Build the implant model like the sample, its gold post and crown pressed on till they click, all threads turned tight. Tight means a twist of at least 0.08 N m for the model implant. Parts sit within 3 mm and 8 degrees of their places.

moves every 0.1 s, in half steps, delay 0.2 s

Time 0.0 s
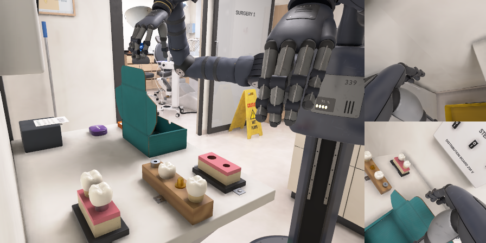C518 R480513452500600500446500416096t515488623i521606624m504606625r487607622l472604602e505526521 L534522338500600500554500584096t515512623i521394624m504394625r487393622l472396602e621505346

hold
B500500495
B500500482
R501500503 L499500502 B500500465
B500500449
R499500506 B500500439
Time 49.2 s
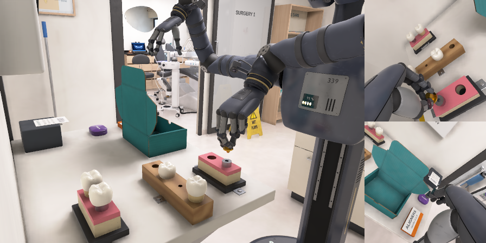C518 R487513504500600500421500439096t515488623i521606624m504606625r487607622l472604602e535526560 L531560396500600500583500556003t514463624i525443627m506448624r490457556l478458551e598492346

L500510498499500506500
L502520498498500512500
L504524501500500512500e501506496
L504522501501500508500
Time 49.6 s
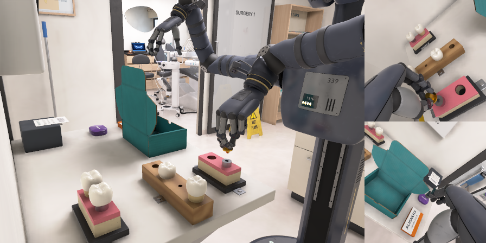C518 R487513504500600500421500439096t515488623i521606624m504606625r487607622l472604602e535526560 L530562396497600500583502556003t514463624i525442627m506448624r490457556l478458551e598493346

L502520500
L500518500
hold
L500502500
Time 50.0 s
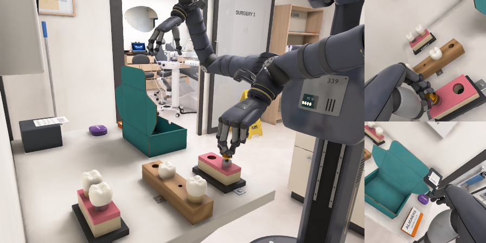C518 R488513504500600500421500439096t515488623i521606624m504606625r487607622l472604602e534526560 L531566396492600500583507556003t514463624i525442627m506448624r490457556l478458551e597495345

Lt504485495i496516494m500501500
hold
L500502500
L500508500
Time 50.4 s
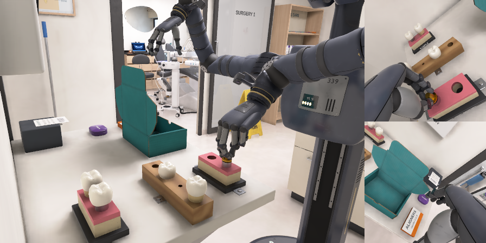C518 R487513504500600500421500439096t515488623i521606624m504606625r487607622l472604602e534526560 L531567396492600500583507556003t514463624i525442627m506448624r490457556l478458551e597495345

L500514498
L500518498
L500524500t504482493i496517493
L500530500t504480492i496518492m500502499
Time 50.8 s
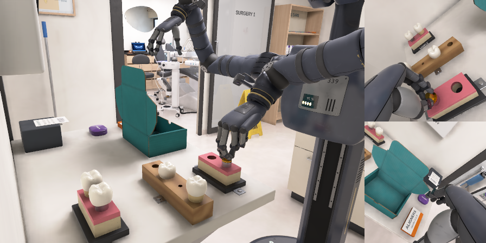C518 R488513504500600500421500439096t515488623i521606624m504606625r487607622l472604602e535526560 L531568396492600500583507556003t514463624i524443627m506448624r490457556l478458551e596496345

L500536498t503478491i497516494m500507496
L500534498
hold
hold
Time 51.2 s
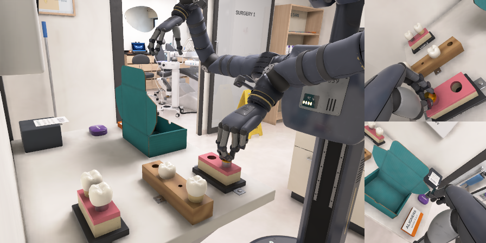C518 R488512504499600500421500439096t515488623i521606624m504606625r487607622l472604602e535526560 L531569396491600500583508556001t514462623i526443627m506449623r490457556l478458551e596497345

hold
L496516497
L496504497
L496498497e501490504
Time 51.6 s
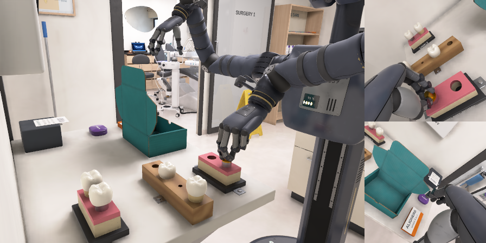C518 R488513504499600500421500439096t515488623i521606624m504606625r487607622l472604602e535526560 L531569396491600500582508556000t514461623i527443627m506450623r490457556l478458551e596497345

L496496499
L496496499
Lt504479492i494515494m500503499
hold
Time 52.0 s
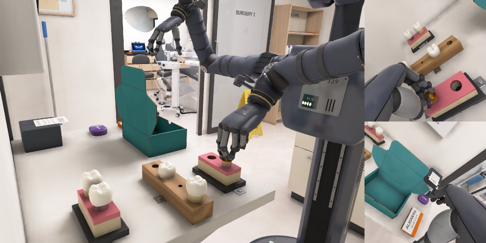C518 R488513504500600500421500439096t515488623i521606624m504606625r487607622l472604602e534526560 L531569396493600500583506556000t514462623i527443627m506452622r490457556l478458551e596496345

hold
Lt502489496i497508497m500501499
L498498500t500500499i501501500m500500499
Lt500501500i501499500m500498500
Lt500503500i500498500m500497500
Lt500503500i500497499m500495500
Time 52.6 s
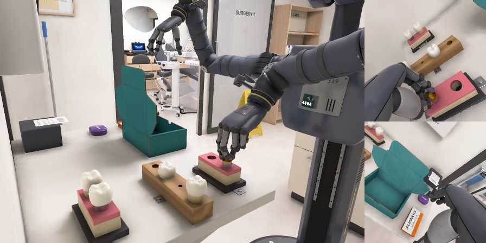C518 R488513504500600500421500439096t515488623i521606624m504606625r487607622l472604602e534526560 L531569396493600500583506556002t514463623i527441627m506451622r490457556l478458551e596496345

Lt500508500i499491499m500487502r500501502l500501501
Lt501510501i498491499m500482503r500503503l501502505
Lt501506501i497494499m500481503r500502506l500502503
Li498499499m500491501r500501504l501502505
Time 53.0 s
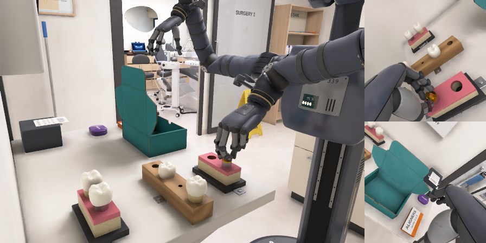C518 R487513504500600500421500439096t515488623i521606624m504606625r487607622l472604602e534526560 L531568396492600500583507556018t514470624i526434626m506440624r490459557l478459553e596496345

Lm500499501r500500503l500500503
Li500501500m500503500r500500502
Lr500500502l500500502
L502494500r500500502
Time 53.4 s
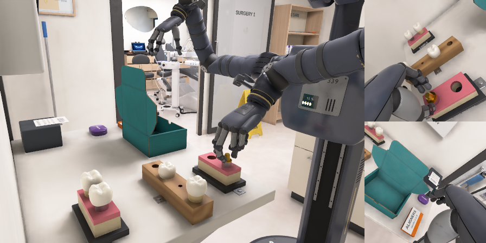C518 R487513504500600500421500439096t515488623i521606624m504606625r487607622l472604602e534526560 L531568396492600500583507556025t515473624i524433625m506432625r490460562l478460557e596496345

L502478500r500500502
L492462497t500509500i499492500m500492500r500500502l501500501
L475452493t500517500i499484500m500484500r500500502
L451460489501500496500t500515500l501501501
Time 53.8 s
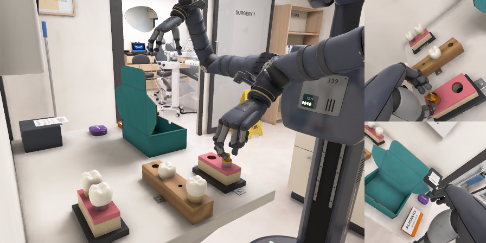C518 R487513504500600500421500439096t515488623i521606624m504606625r487607622l472604602e534526560 L530564396492600500583507556027t515474625i524432625m506432625r490460565l478460559e598494345

L426480484i500491500e478500522
L410496481501500494500
L404502478499500494500
L408502479499500496500
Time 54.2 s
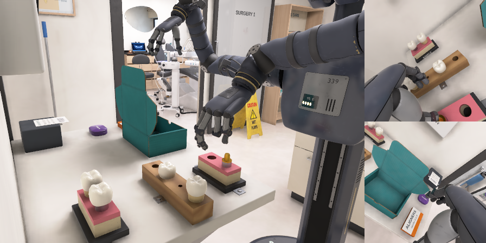C518 R487513504500600500421500439096t515488623i521606624m504606625r487607622l472604602e534526560 L516559393496600500583504556056t515489625i523417626m506417625r490460566l479461560e594494349

L416502480500500498500
L432502483500500498500
L449500489500500498500e475512528
L469500494
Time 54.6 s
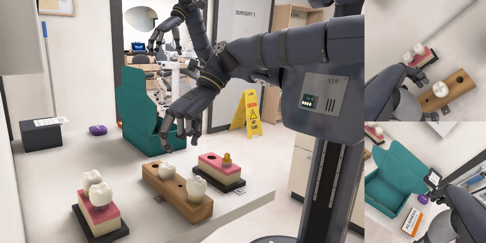C518 R487513504500600500421500439096t515488623i521606624m504606625r487607622l472604602e534526560 L500559389499600500583501556057t515489625i524417626m506417625r490460566l479461560e587498355

hold
hold
hold
hold
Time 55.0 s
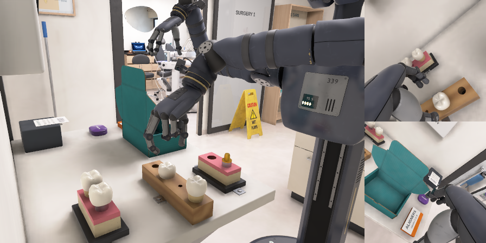C518 R487513504500600500421500439096t515488623i521606624m504606625r487607622l472604602e534526560 L494559388500600500583500556057t515489625i524417626m506417625r490460566l479461560e583500359

L498518500t500498500i500503500m500502500
L496536499t500493500l500500499
L498546500t500496500m500503500l500499500
L498544500t500494500i500503500m500503500
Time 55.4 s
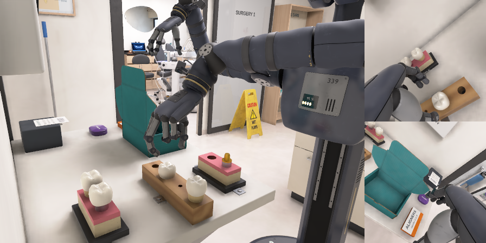C518 R488513504500600500421500439096t515488623i521606624m504606625r487607622l472604602e534526560 L494563388500600500583500556053t515487625i524419626m506418625r490460566l479461560e582503359

L500540500t501485498i500508499m500508499r500500498l500499498
L500532500t500496500i500502500m500502500r500499500l500501500
L500518500t500504500i500499500r500500501l500501500
Lr500500501
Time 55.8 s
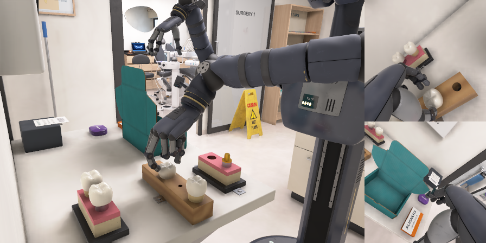C518 R487513504500600500421500439096t515488623i521606624m504606625r487607622l472604602e534526560 L493571388500600500583500556036t515476624i524425625m506424625r490460565l479460558e581507358

hold
Lt500495500i500505500m500504500
Lt500494500i500505500
Lt500494500i500505500m500504500
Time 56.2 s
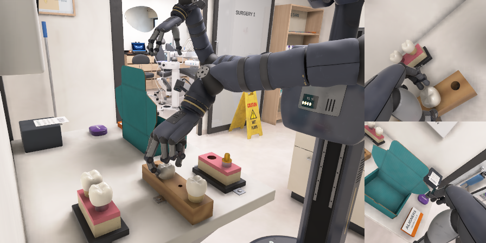C518 R487513504500600500421500439096t515488623i521606624m504606625r487607622l472604602e534526560 L493572388500600500583500556046t515483624i524423625m506423625r490460566l479461559e581508358

Lt500495500i500505500m500504500
Lt500496500i500505500m500504500
Lt500496500i500505500m500504500
Lt500501500i500500499m500504500
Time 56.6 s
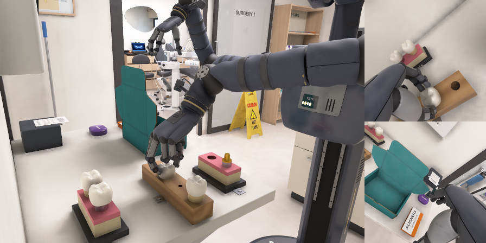C518 R487513504500600500421500439096t515488623i521606624m504606625r487607622l472604602e534526560 L493572388500600500583500556034t515477624i524428626m506428625r490460566l479461559e581508358

Lt500495499i500503499m500501500
Lt501485496i499507498m500505498r500500498l500499498
Lt502475493i499512498m500509497r500500497l501500497
Lt502481495i499509498m500507497l501499497
Li499510498m500507497r500500497l501499497
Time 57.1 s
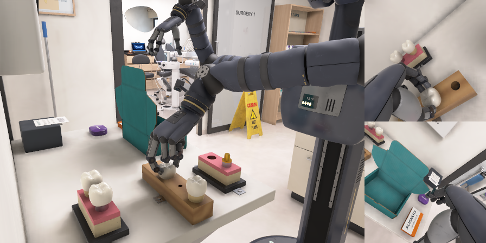C518 R487513504500600500421500439096t515488623i521606624m504606625r487607622l472604602e534526560 L493572388500600500583500556030t515475624i524430625m506430625r490460564l479461558e581508358

Lr500500497
Ll500500498
Lm500507498r500500497l500500498
L502498500
L500484500t503481495i498511498m500508498r500499497l500499498e501484504
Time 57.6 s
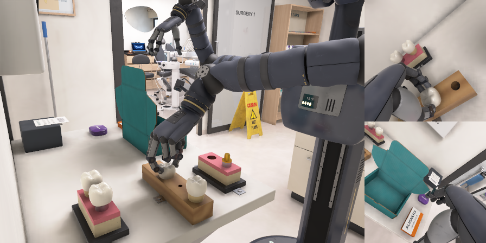C518 R487513504500600500421500439096t515488623i521606624m504606625r487607622l472604602e534526560 L493572388500600500583500556030t515475624i524430625m506430624r490460560l479460554e581508358

L500464498l500499498
L506438501t503480494i498511497
L516424503i498512497r499499498l500499499
L547442509l500499499
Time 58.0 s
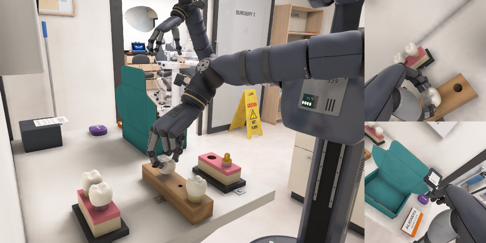C518 R487513504500600500421500439096t515488623i521606624m504606625r487607622l472604602e535526560 L494567388500600500583500556029t515475624i524430626m506431625r491459558l479459552e582505359

L580474517e540460469
L598494522t502479494m500509497r500498499e545464466
L602500523t503476493i499514496m500510496e543472467
L598504522m500511496e538478472
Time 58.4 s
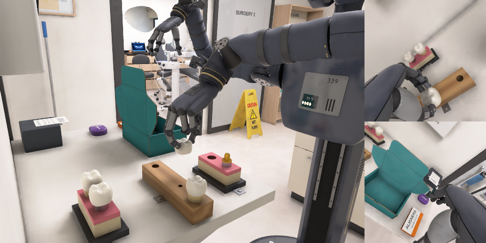C518 R487513504500600500421500439096t515488623i521606624m504606625r487607622l472604602e534526560 L508557391499600500583501556029t515475624i524430626m506430625r490458556l478458551e590495353

L590504521t503476492e532480480
L570504515
L549502511
L525502507
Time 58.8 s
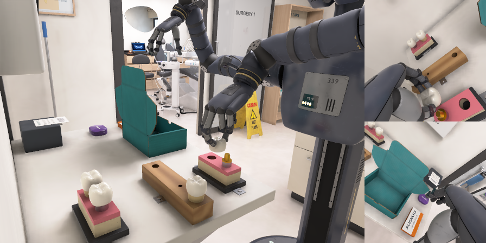C518 R488513504500600500421500439096t515488623i521606624m504606625r487607622l472604602e535526560 L527557396499600500583501556029t515475624i525431625m506431625r490457556l478458551e598491347

hold
hold
hold
L502508500
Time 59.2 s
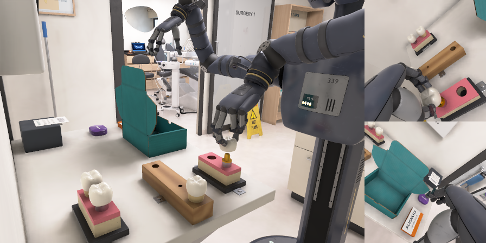C518 R487513504500600500421500439096t515488623i521606624m504606625r487607622l472604602e535526560 L530558396499600500583500556029t515475624i525431625m506431625r490457556l478458551e599490347

L502516500
L500522500
L500522500
L500520500
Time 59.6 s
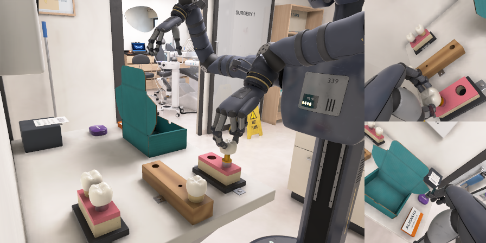C518 R487513504500600500421500439096t515488623i521606624m504606625r487607622l472604602e535526560 L530560396500600500583500556029t515475624i525431625m506431625r490457556l478458551e598492347

L500516500
L500510500
hold
hold
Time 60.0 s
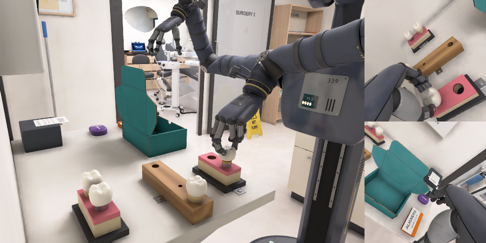C518 R487513504500600500421500439096t515488623i521606624m504606625r487607622l472604602e535526560 L530564397500600500583500556029t515475624i525431625m506431625r490457556l478458551e597493347

hold
L500506498
L500514498
L500518500
L500524500
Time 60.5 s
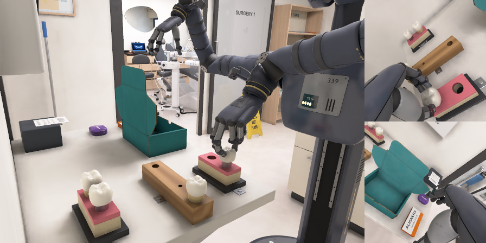C518 R488513504500600500421500439096t515488623i521606624m504606625r487607622l472604602e535526560 L530565396499600500583500556029t515475624i525431625m506431625r490457556l478458551e596494346

L500532500t504475492i497513496m499509497
L500536498t503474492i498512497
L500534498
L500534498
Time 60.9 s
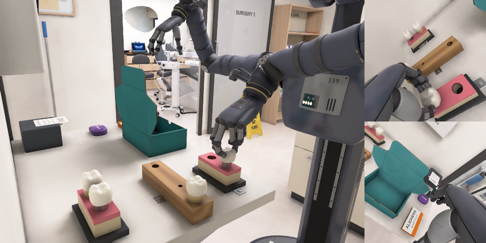C518 R488513504499600500421500439096t515488623i521606624m504606625r487607622l472604602e535526560 L530565397498600500583502556029t514476624i524431625m505432624r490457556l478458551e596495346

hold
hold
L500524498e495502503
L500514498
L500506498
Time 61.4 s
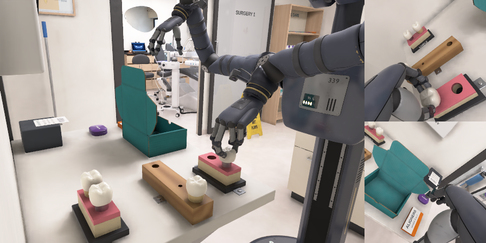C518 R488513504500600500421500439096t515488623i521606624m504606625r487607622l472604602e535526560 L530565397498600500583501556029t514476624i524431625m505432624r490457556l478458551e596495346

L500500498
L500496498
L500496498
L500496498
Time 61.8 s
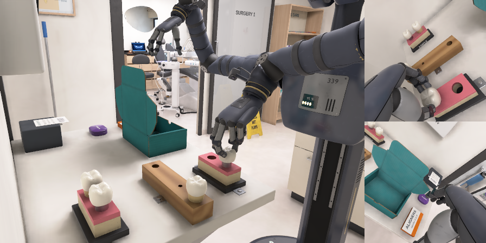C518 R487513504500600500421500439096t515488623i521606624m504606625r487607622l472604602e535526560 L530565397500600500583500556029t515475624i525431625m505431624r490457556l478458551e596494347

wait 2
Lt501487497i499507498m500505498
Lt499500500i499500500m500501500
Lt500501500i500498500m500498500
L500498500t500502500i500497500m500497500
Lt500503500i500496500m500495500
Lt500508500i500492500m500492500r500501502l500501501
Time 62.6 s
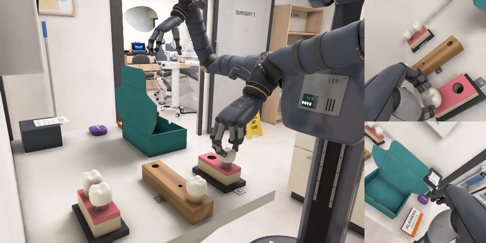C518 R487513504500600500421500439096t515488623i521606624m504606625r487607622l472604602e535526560 L530564396499600500583500556032t515477624i524429625m505431624r490457556l478458551e597494346

Lt500508500m500493501r500504503l501503503
Lm501495501r500501505l500501504
Li499498500r500501504l500501503
Lm501499500r500498505l500501506
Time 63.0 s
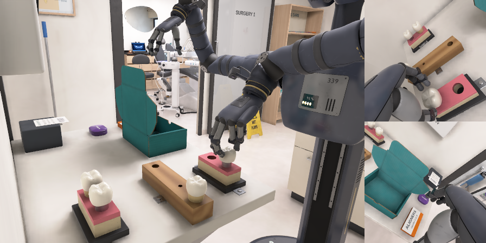C518 R487513504500600500421500439096t515488623i521606624m504606625r487607622l472604602e535526560 L530564396500600500583500556047t514484624i525422625m505423625r490459558l478460553e596494347

Lm500499500r500501505
hold
L502492500r500501503
L502478500
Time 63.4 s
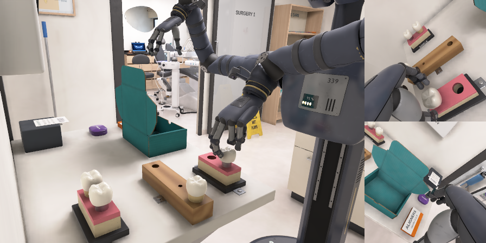C518 R487513504500600500421500439096t515488623i521606624m504606625r487607622l472604602e535526560 L530564396500600500583500556050t515486624i524421625m506421625r490459564l478461559e596494347

L496464491t500503500i500496500m500496500
L484454475
L472462454i500497500e520488490
L459482435
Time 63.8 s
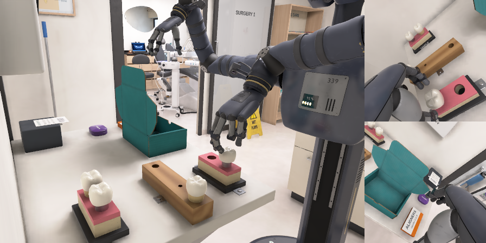C518 R487513504500600500421500439096t515488623i521606624m504606625r487607622l472604602e535526560 L530560396500600500583500556051t515486624i524420625m506420625r490460566l478461559e598492346

L451498424
L448504419
L449504421
L454502428e501516492
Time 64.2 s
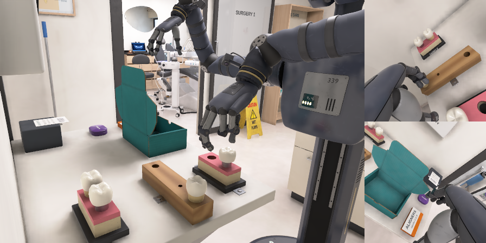C518 R487513504500600500421500439096t515488623i521606624m504606625r487607622l472604602e535526560 L520555381500600500583500556056t514489624i524417625m506417625r490460566l478461559e602494342

L462502440e499512496
L473500456e498508498
L484500475
L494500491
